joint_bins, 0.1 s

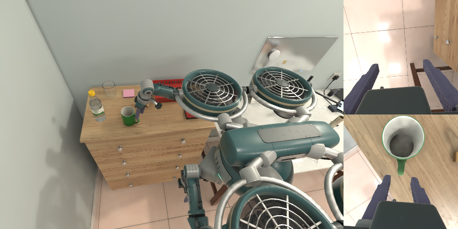R joints 71 52 -41 73 55 -108 44, 424 -402 1065, 20 -16 -97, -62 -79 0, 36. L joints 66 9 -85 108 67 -98 96, 241 -11 921, 0 0 -100, 0 -100 0, 80. Torso joints 604. Camera 416 238 1800, -17 -63 -75, -98 18 8

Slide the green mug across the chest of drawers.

122 128 128 127 126 136 128 115 128 128 128 128 128 128 128 255 128
